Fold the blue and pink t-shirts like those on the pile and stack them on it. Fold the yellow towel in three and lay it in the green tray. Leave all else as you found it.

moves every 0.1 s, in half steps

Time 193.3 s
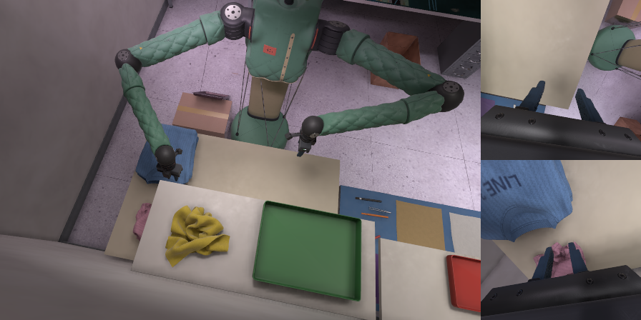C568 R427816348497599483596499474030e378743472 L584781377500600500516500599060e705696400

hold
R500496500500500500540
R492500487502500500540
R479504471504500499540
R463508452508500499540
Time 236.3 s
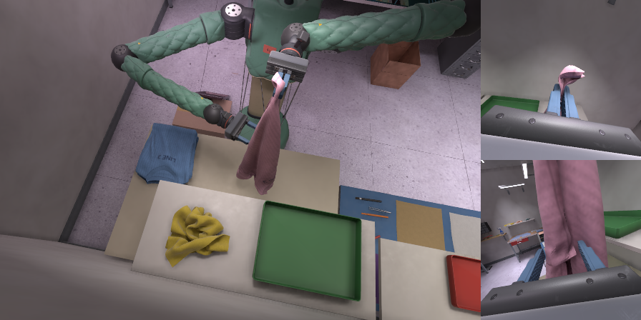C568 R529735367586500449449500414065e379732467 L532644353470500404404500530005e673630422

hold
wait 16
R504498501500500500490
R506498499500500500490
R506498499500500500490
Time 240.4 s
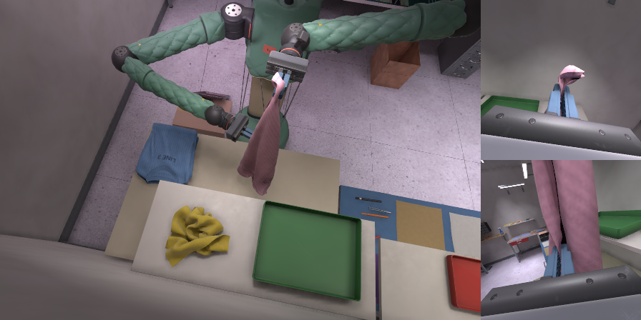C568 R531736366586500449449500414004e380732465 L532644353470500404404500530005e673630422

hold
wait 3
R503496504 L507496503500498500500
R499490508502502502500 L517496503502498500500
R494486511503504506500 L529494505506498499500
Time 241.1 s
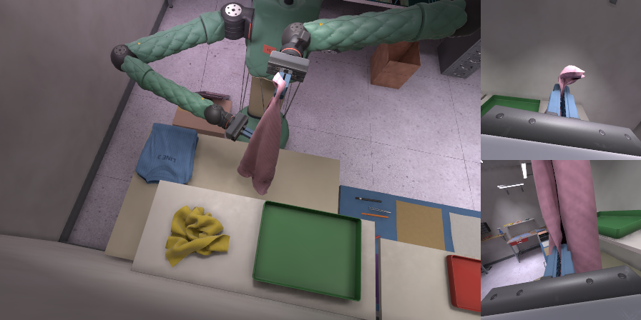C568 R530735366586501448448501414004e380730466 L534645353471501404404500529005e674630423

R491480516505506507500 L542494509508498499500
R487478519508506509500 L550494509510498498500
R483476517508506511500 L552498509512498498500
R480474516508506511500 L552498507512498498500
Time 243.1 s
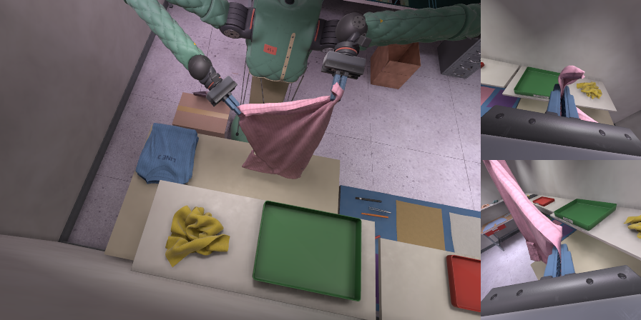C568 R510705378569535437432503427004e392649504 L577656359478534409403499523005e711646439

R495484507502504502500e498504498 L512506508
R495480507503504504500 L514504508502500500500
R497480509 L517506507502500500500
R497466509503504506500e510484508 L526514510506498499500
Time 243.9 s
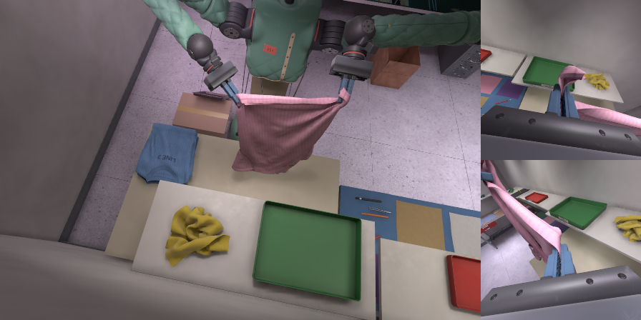C568 R508689381561546435426502433004e396642513 L587665363481545413402499521005e718654441

R502438510510510510500e508490499 L532532519513496496500
R506438509510510510500e506494489 L528530520515496495500
R506438511510510510500e507494483 L524526520515496495500
R508446511508508511500e504498477 L520520519513498496500
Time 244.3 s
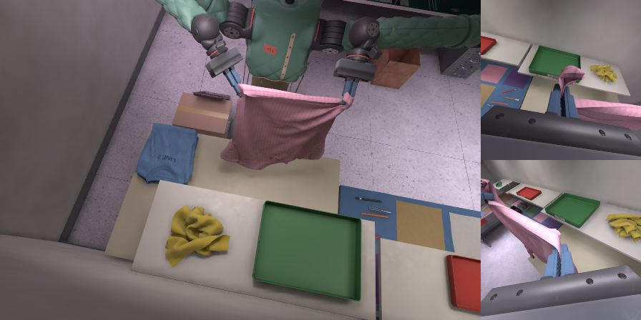C568 R509678382553554435422501437004e398640514 L592671365484553417402500519005e722659442

R508460511505506507500e501504473 L515514516510498496500
R505476507503504504500e500504478 L510506510506498499500
R501488504e502502486
L501498504
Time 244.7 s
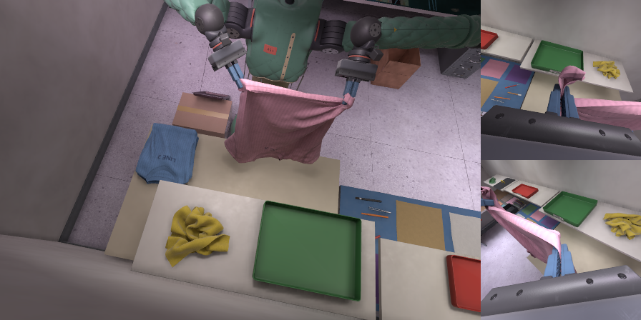C568 R510673383549558435420500440004e398640512 L594673367485557419402500518005e723660442

hold
hold
hold
hold
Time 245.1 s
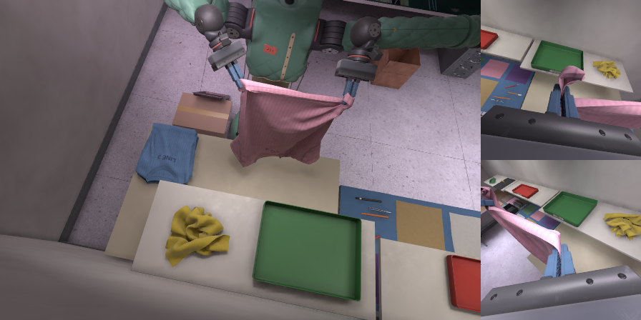C568 R510673383549558435420500439004e398641512 L594673367485557419402500518005e723660443

hold
hold
hold
hold
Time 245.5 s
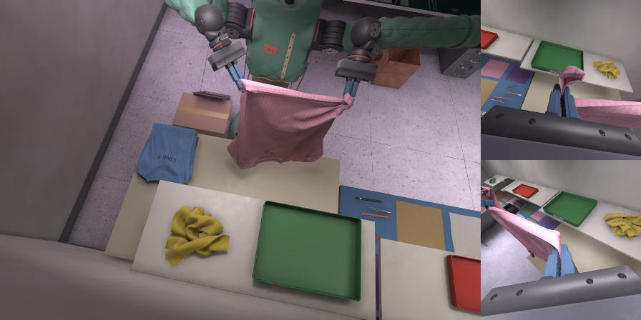C568 R510673383549558435420500439004e398641512 L594673367485557419402500518005e723660443

hold
hold
hold
hold
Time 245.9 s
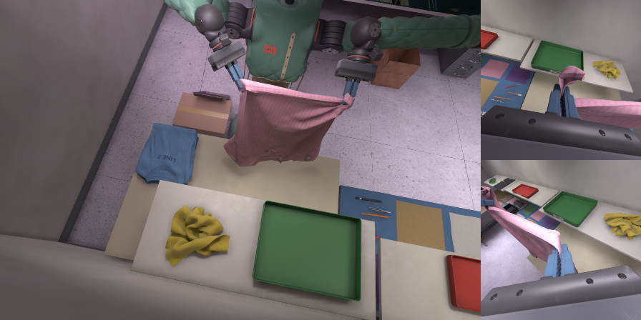C568 R510673383549558435420500439004e398641512 L594673367485557419402500518005e723660443

hold
hold
hold
hold
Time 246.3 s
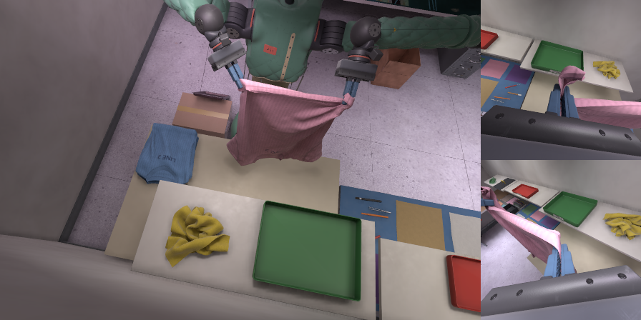C568 R510673383549558435420500439004e398641512 L594673367485557419402500518005e723660443

hold
hold
hold
hold
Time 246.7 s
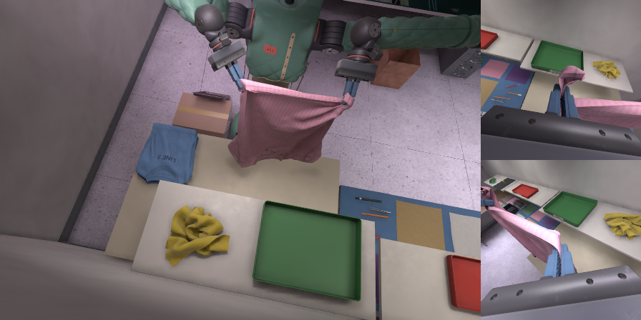C568 R510673383549558435420500439004e398641512 L594673367485557419402500518005e723660443

hold
hold
hold
hold
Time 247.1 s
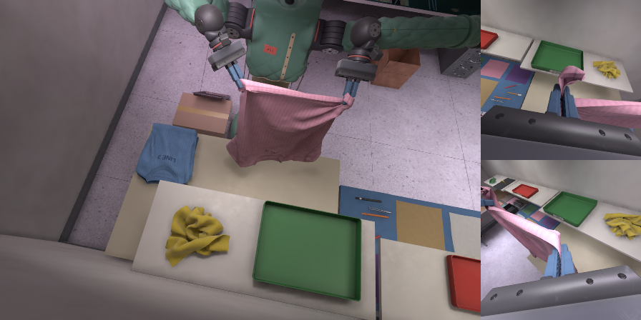C568 R510673383549558435420500439004e398641512 L594673367485557419402500518005e723660443

hold
hold
hold
hold
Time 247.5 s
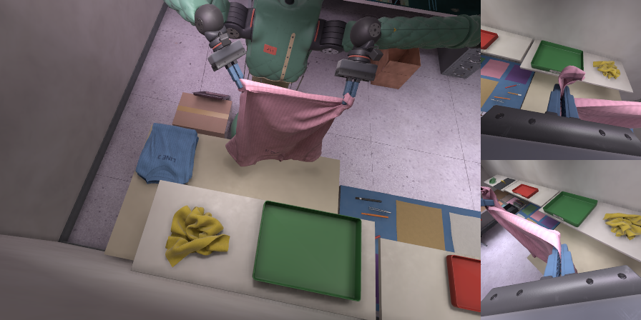C568 R510673383549558435420500439004e398641512 L594673367485557419402500518005e723660443

hold
hold
hold
hold
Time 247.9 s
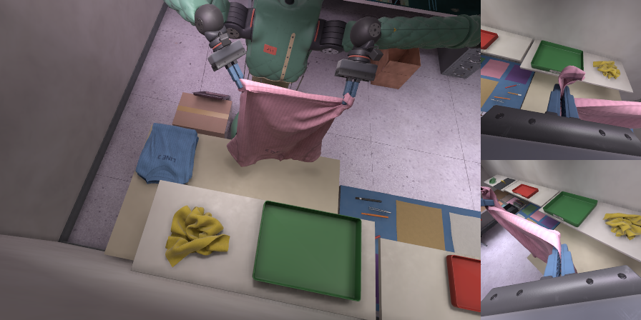C568 R510673383549558435420500439004e398641512 L594673367485557419402500518005e723660443

hold
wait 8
R501498516508500499500 L503496516506500497500
R503498530516500497500e487518482 L505496530513500496500
R506498548524502496500e478530477 L506496548524500496500
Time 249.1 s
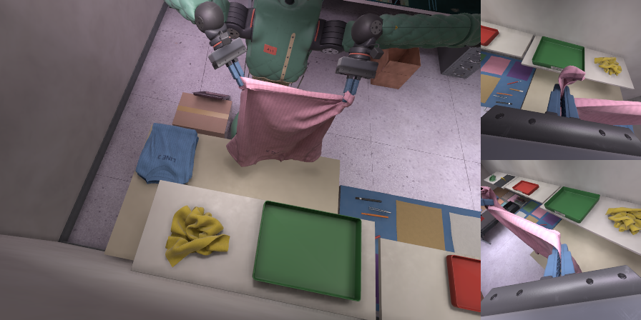C568 R511673386550562439420505440004e396642511 L595673371486562423402500518005e723659443

R509500561529500493500e474538476 L506498560530500495500
R510500569531500493500e475538476 L508498568533500494500e492498491
R510500571533500494500e477540472 L510500569533500492500e493506481
R512500569533500494500e478540465 L512502569535500492500
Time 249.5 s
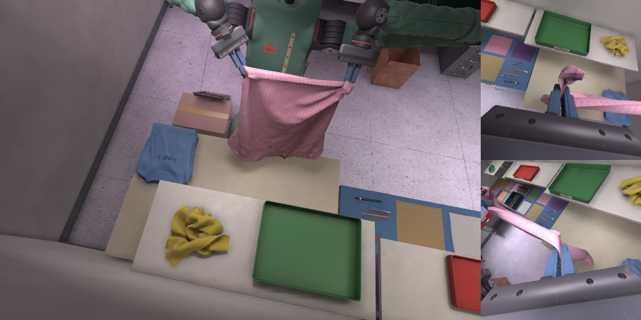C568 R513674399552572454421521443004e391650508 L597673384489578439402500518005e723659443

R512500567533500494500e477544461 L512502567533500492500
R512500569535500492500e479546459 L512500569533500494500
R513500573535500492500e484536468 L512502571535498494500
R513500575535498494500e491520483 L513502573535498492500
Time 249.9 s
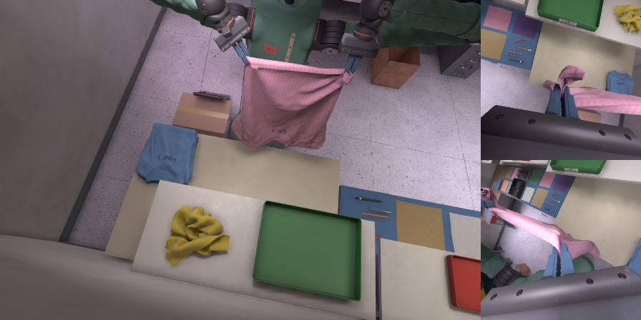C568 R515674413556578471422538450004e387658503 L599674397492591459402499517005e723657444

R513504577533498494500e495508495 L513506577535500492500
R514518583533500494500e492512501 L514520583533500492500
R515534589533500494500e489518504 L517534586533500494500
R515552585533500494500e486526502 L516552582533500494500
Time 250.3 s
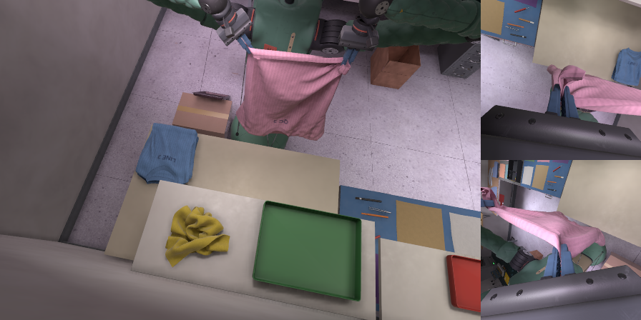C568 R518680429559580490424551460004e385660505 L602680414496598481402500518005e723657446

R513562573533500492500e486530498 L515562573533500494500
R509572551531500493500e488530488 L511572551531500493500
R505580530528500495500e488530480 L505580530527500493500
R502588510520500497500e490528477 L501588508520500497500
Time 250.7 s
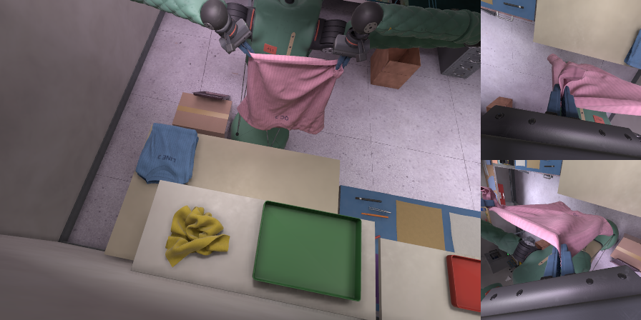C568 R520695438562578506426561471004e382666504 L604695423501600501402500518005e725661444

R500590498512500498500 L500592498512500498500
R499594496510500498500 L501594496508500499500
R499594494508500499500 L501594494508500499500e501534469
R496594490 L498594490e499530472
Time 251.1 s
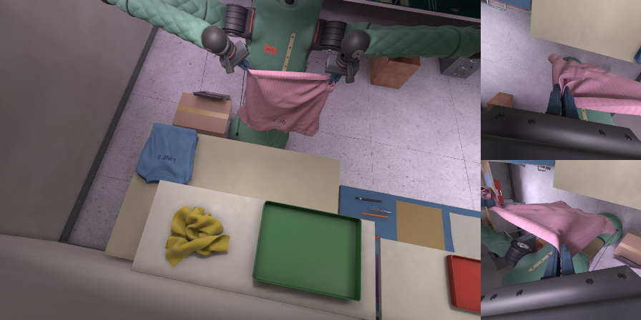C568 R520715436563577511427564475004e380673499 L603715420501600508402500517005e726669439

R495590485 L497592482e497528470
R494588475 L496590474e494530465
R492588465 L494586465498500500500e491530463
R491588461498502500500 L493588459496500501500e487528462
